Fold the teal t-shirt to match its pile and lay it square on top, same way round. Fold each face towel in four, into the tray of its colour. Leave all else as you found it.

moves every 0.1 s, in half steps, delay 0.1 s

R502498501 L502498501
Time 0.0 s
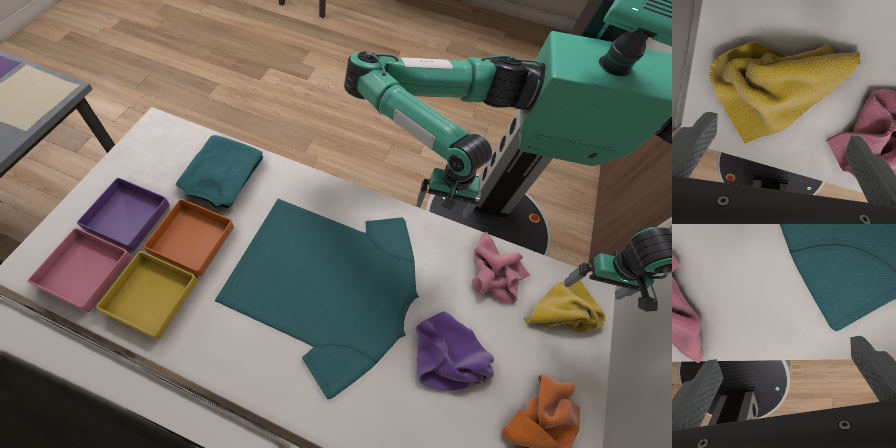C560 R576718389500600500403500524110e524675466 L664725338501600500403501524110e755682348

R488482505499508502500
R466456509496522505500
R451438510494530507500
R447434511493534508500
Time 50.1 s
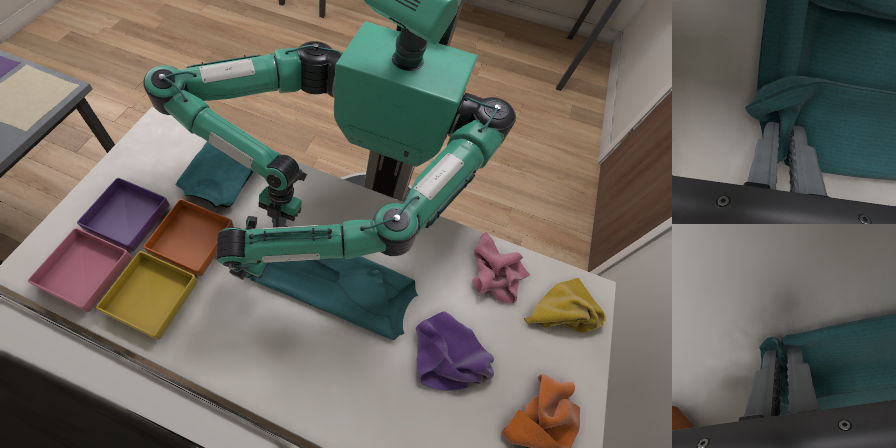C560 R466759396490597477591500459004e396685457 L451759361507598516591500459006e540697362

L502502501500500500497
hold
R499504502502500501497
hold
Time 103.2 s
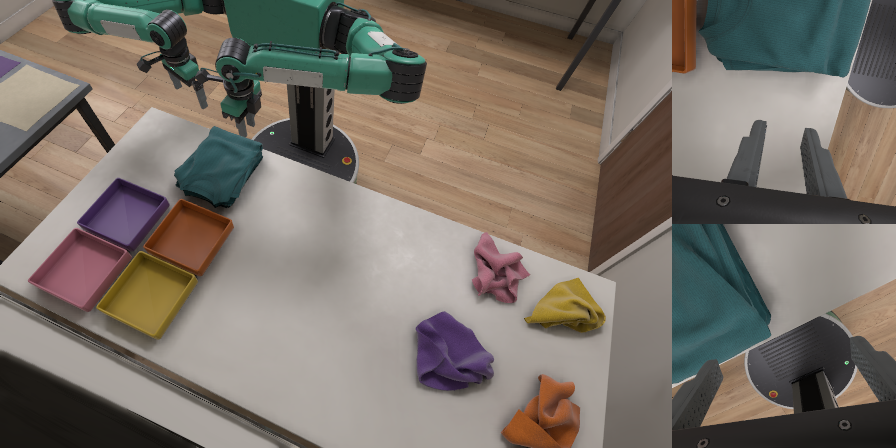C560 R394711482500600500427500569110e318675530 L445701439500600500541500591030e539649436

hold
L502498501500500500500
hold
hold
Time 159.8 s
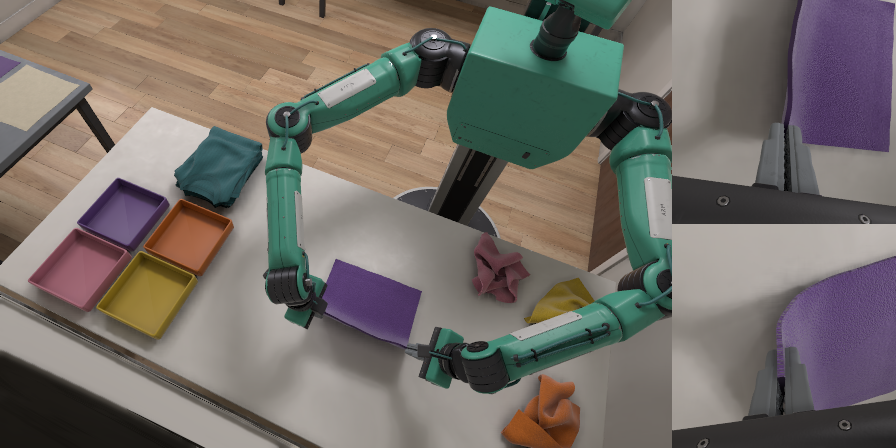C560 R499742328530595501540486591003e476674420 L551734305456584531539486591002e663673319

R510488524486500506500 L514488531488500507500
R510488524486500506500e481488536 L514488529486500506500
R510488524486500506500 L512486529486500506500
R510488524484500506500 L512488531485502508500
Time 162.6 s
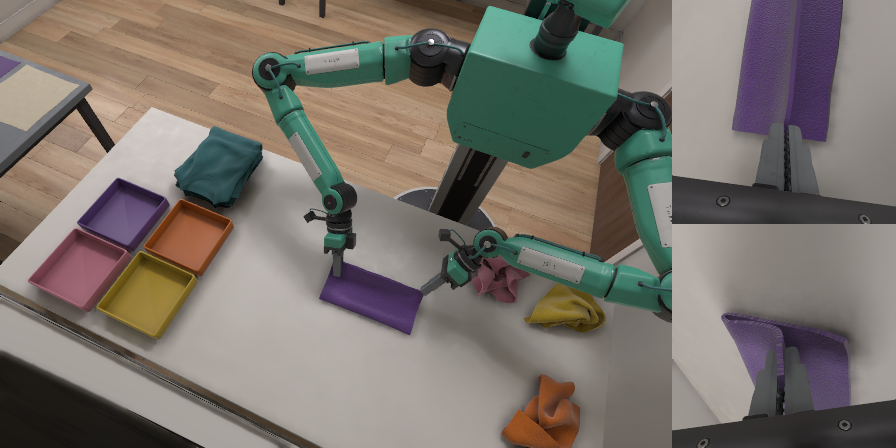C560 R510756359501576435532561572003e465682469 L566750345438571467531561572002e677683319

R505508506495500503500 L508510509493498502500
R505506506493500502500 L507508511494500500500
R504506507 L504504507
hold
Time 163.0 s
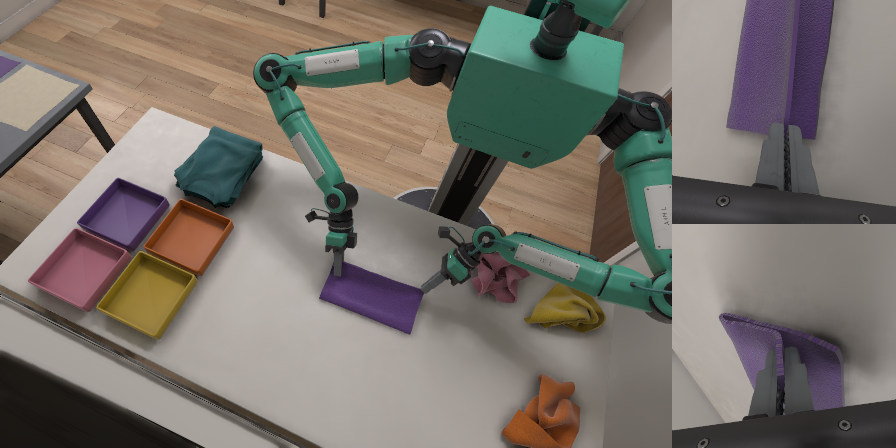C560 R511757360500573432531565570003e466683471 L567751346438569464531564570002e677686320

R501506502502500501500 L502500501
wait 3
L502498499
L502500499
hold
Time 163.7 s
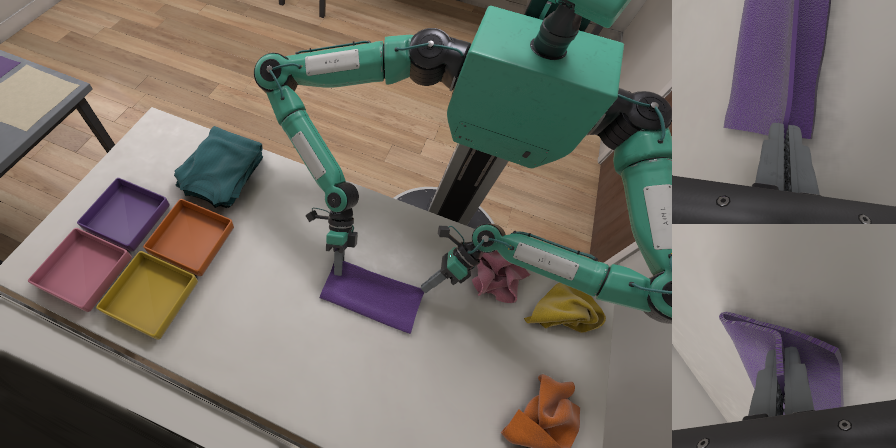C560 R511757360500573432531565570003e466683471 L567752346438569464531564570002e677686320

hold
hold
R501504502 L501504502
R501500504 L503510505
R501498504 L505514506
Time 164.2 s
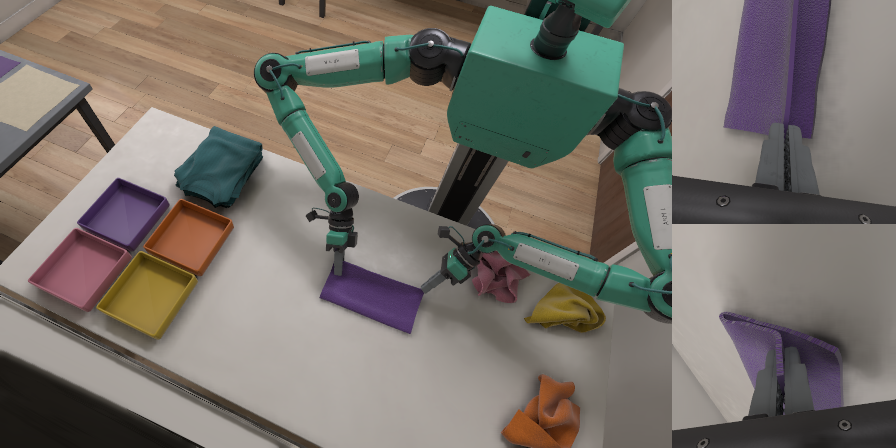C560 R511757360500573432531565570003e465683471 L567753346438569464531564570002e677688320

R501496502502500501515 L505512506500500500516
R501494502 L503504505
R503494503 L501496502
R501496502
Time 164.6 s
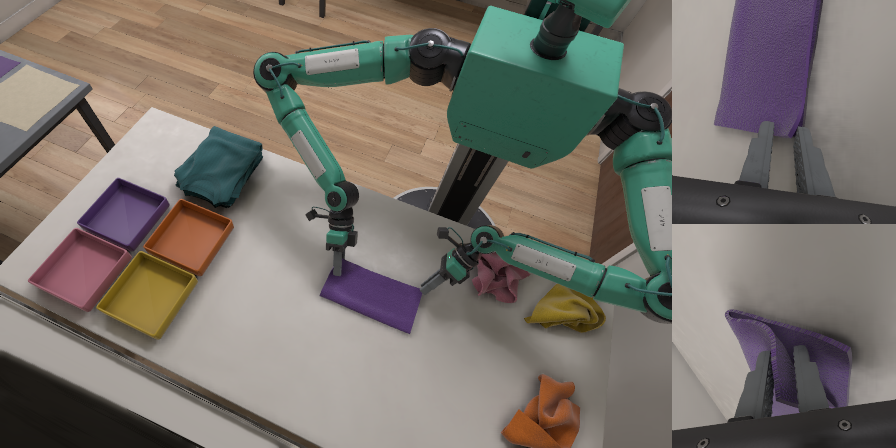C560 R511756360500574432531564570018e465683471 L567755347438570464531564570018e677689321

R501496502 L502494501
R503494509 L508490507
R506490516 L513486512
R506486523 L517484513
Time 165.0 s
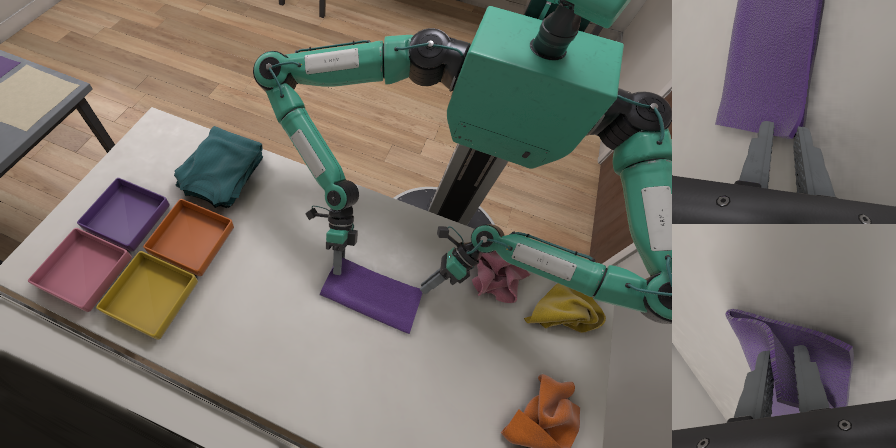C560 R511755361500574433531564570018e465682473 L568754348438570464531564570018e677688320

R506486523 L517484513
R504488522 L517484513
R506488521 L517484513
R506484523 L519482514e507490498
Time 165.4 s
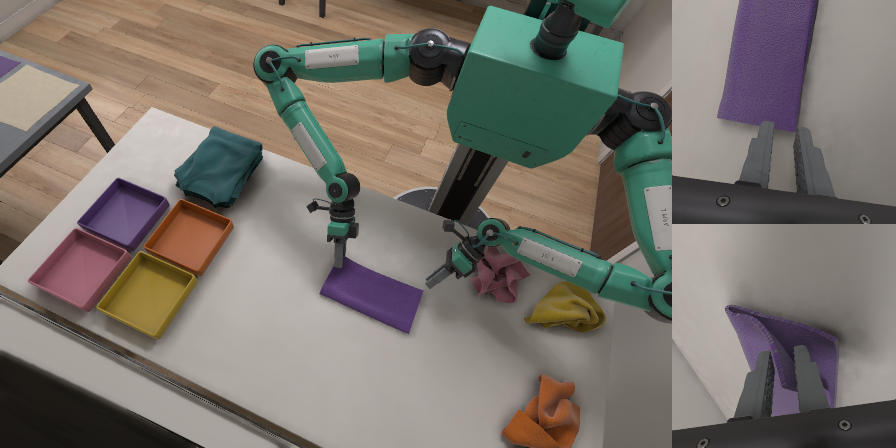C560 R512752366500574433531564570018e465680477 L571750351438569464531564570018e680687320

R505482526 L520480516e507488498
R506480529 L520480516e509490498
R506480529 L521478515e511492499
R507480527 L523478515e508492500
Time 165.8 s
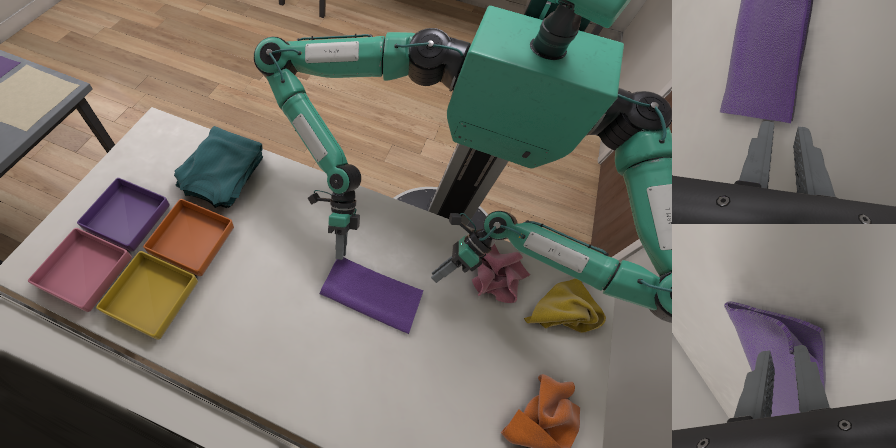C560 R513749372500574433531564570018e465677483 L575746354438569464531564570018e681685320

R508480523500498500503 L521478513e509488498
R512482508505488504500 L521478508503498497500
R517486491512478510500 L518478501507496492503
R520486481515472513500 L518480495509496490500
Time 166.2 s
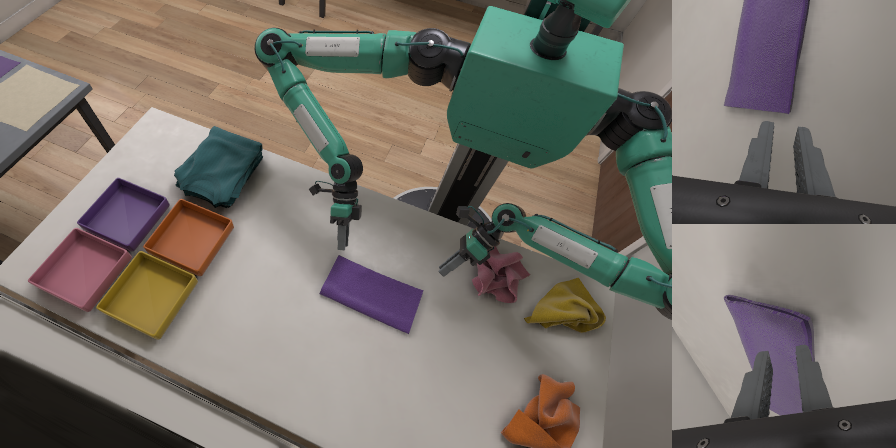C560 R514746374502576435526563574021e465675483 L579742356439571464531563571018e683681319

R523486480517470511504 L519478493509496490500
R522484482517470511500e495488448 L520478496509496490500
R522482483516470511500e495482448 L520476497510496488500
R520484483516470511500e498486445 L520478497512498489500
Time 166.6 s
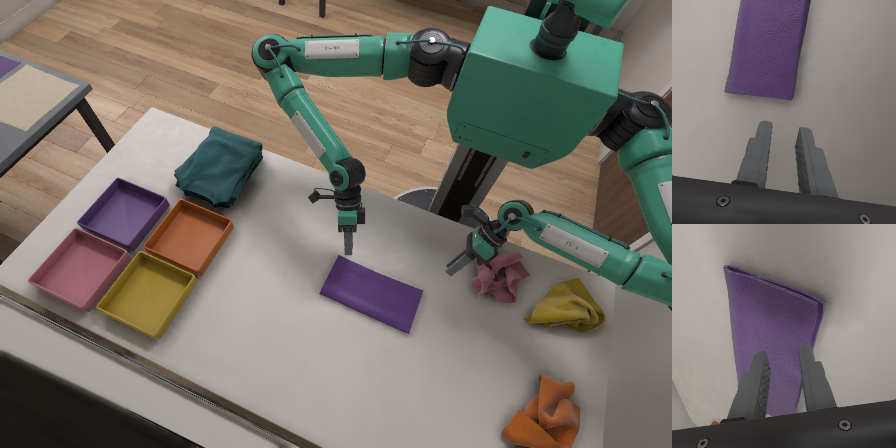C560 R518743370508583445503555584025e464673474 L582738354446578468534555576021e685675318

R520484483516470511505 L518478497511498491504
R520484481516470511500 L518478495509496490500
R520484481517470513500 L520478497509496490505
R520484483517470513500 L520476497509496490500
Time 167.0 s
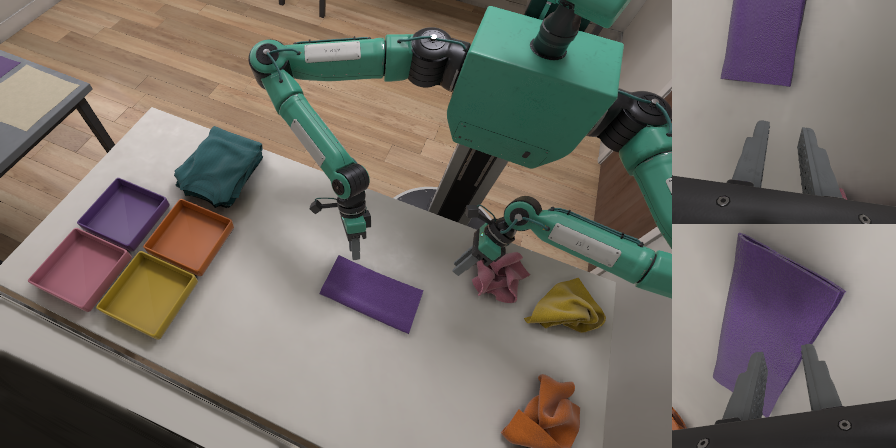C560 R522740366512590458480544588030e464671463 L586733353453584472536547581026e688668318

R520484483516472511504 L520476497510496488500
R520484483516472511500 L518478495510496488500
R518484482516470511503 L518478497509498490503
R518482482516470511500 L520476497509498490500
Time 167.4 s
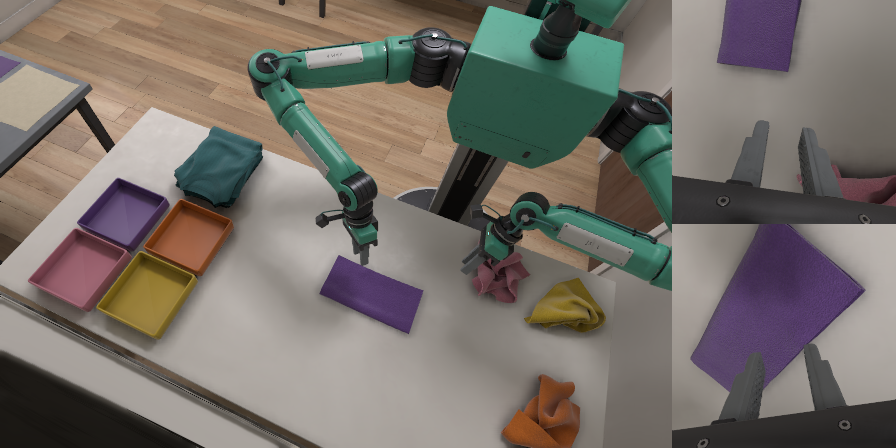C560 R526737362512595471458531585037e465668450 L590729353460589477537538585029e690662318

R518482482515470513500 L520476497509496490500e512468502
R518482482515470513500 L518476497509496490500
R517484484517472511505e519478435 L520478497510496488503e505484504
R515484484516472511500 L520478497510496488500e512478502
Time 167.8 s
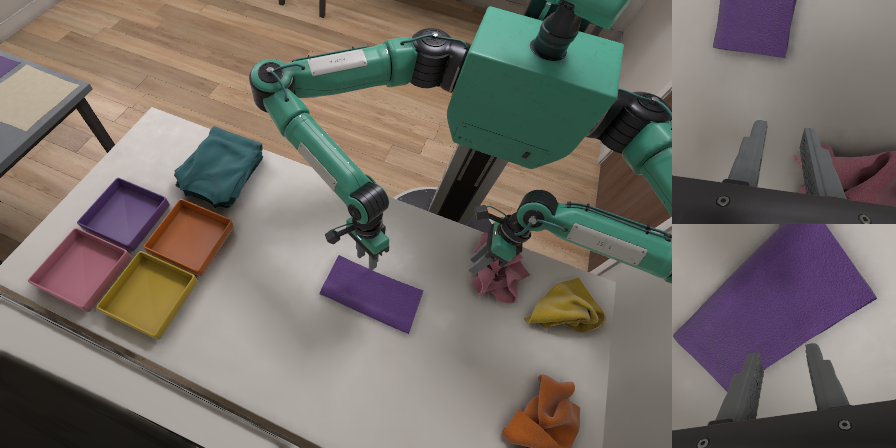C560 R529734358508598484438517576042e468665438 L593724352468593483537529588032e692657318

R516484482515470513500 L520476497509498490500
R515482484515470513500 L520476497509496490500
R515482484516474511500 L517478499509496490500
R511488491510484507500 L511486499506498493500
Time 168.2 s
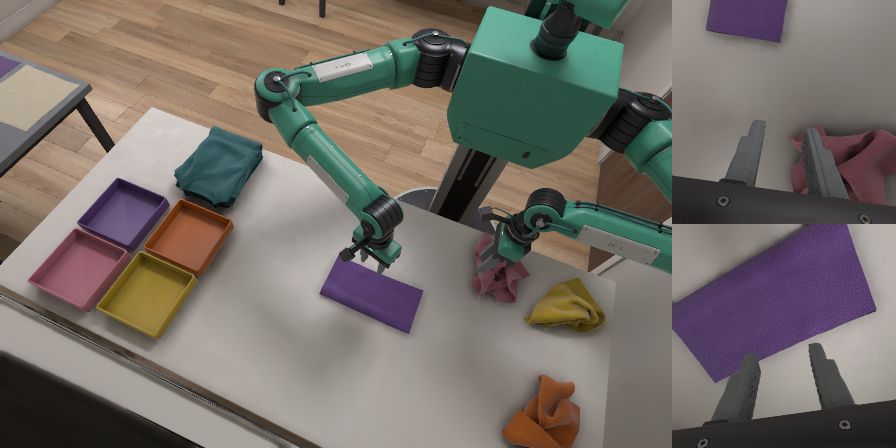C560 R532731354502600497422503562042e473661426 L597719351475596489536520591032e694652319

R505496497503494503503
hold
hold
hold
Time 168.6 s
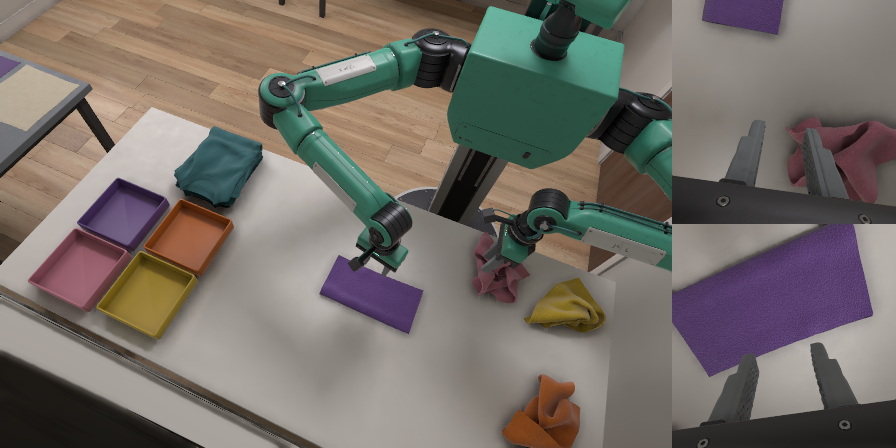C560 R533730353500600500419500559045e474661424 L598718351477597490537518591032e695652319

hold
R504522493500492500500
R505544485500484500500 L501498502
R505558483500482500500
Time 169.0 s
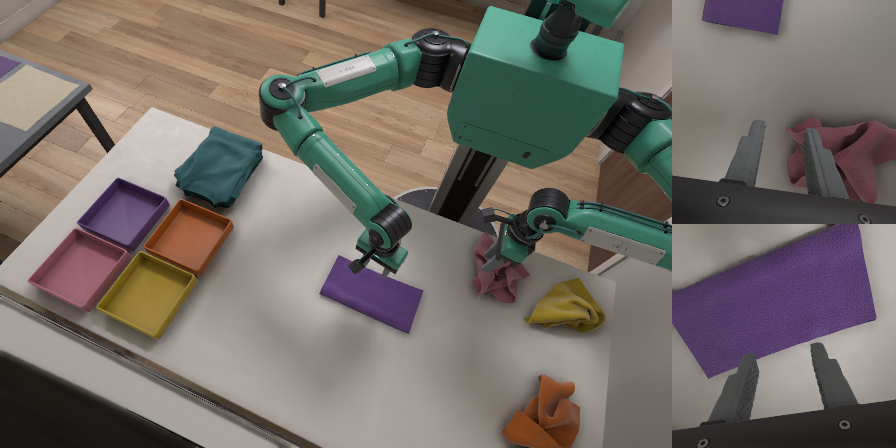C560 R533735352500600500416500554045e475663422 L598718351477597490537518591032e695652319

R508556481500482500500
R507556483500484500500
R507552483498484499500e516520475
R505546491498490499500e511520484
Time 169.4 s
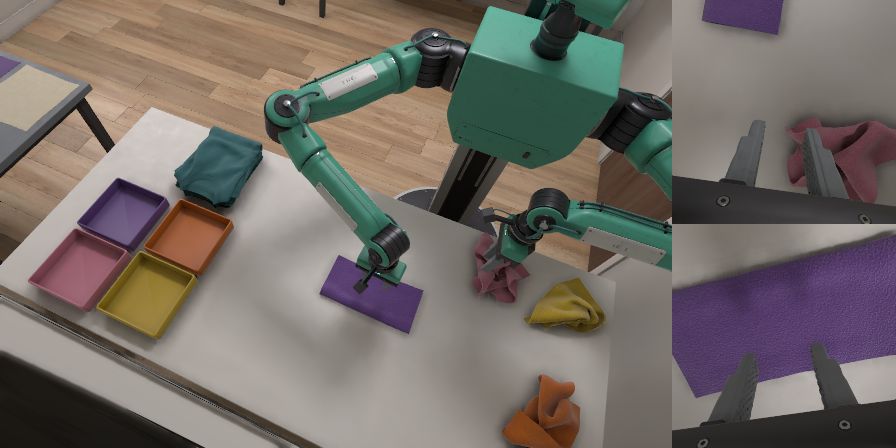C560 R534747348500600500410500543045e477668418 L598718351477597490537518591032e694652319

R501538496e507520492
R501534502
R501530502500500500500
R499518502
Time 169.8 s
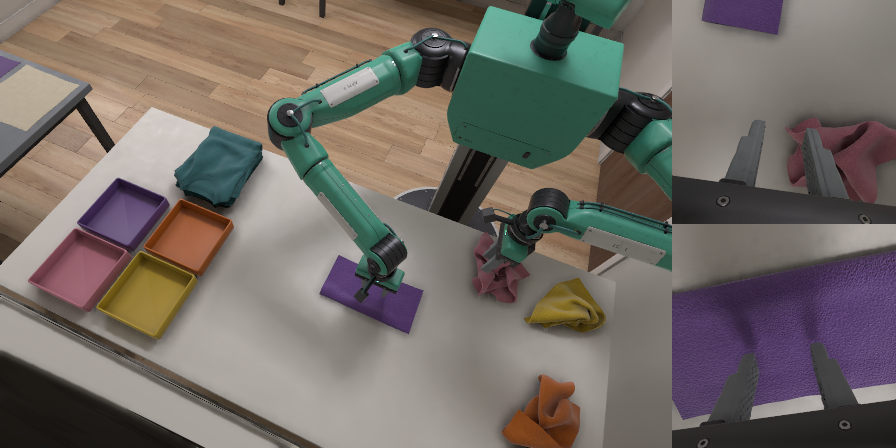C560 R534756347500600500409500542045e478672416 L598718351477597490537518591032e694652319

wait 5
R501498502
hold
hold
hold
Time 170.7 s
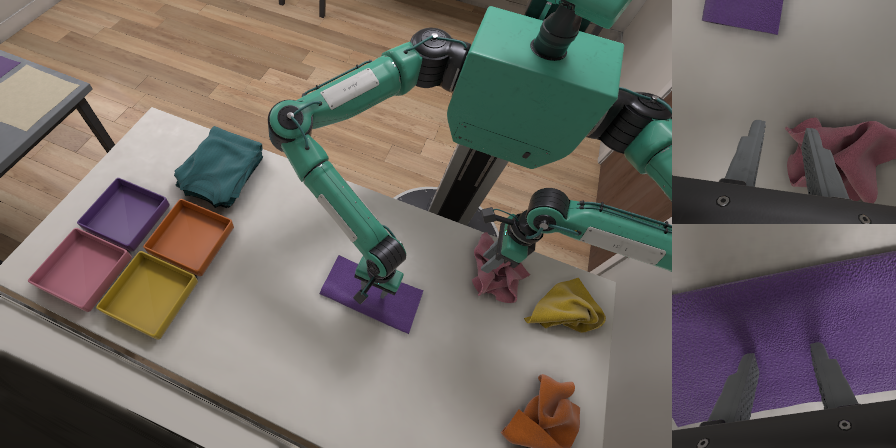C560 R534756347500600500409500542045e479673417 L598718351477597490537518591032e694652319

R501502502
R501506502
R501510502
R499510502
R500510500
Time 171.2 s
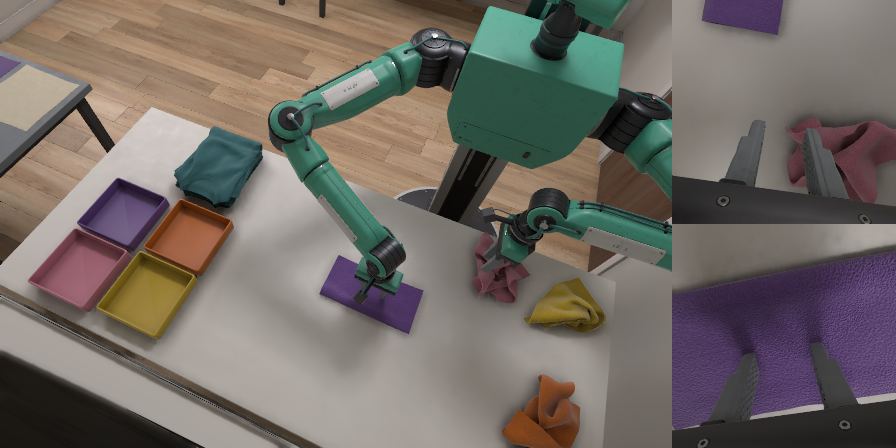C560 R534758347500600500409500542045e479674416 L598718351477597490537518591032e694652319

R502510501
R501506502500500500497
R501504502
hold
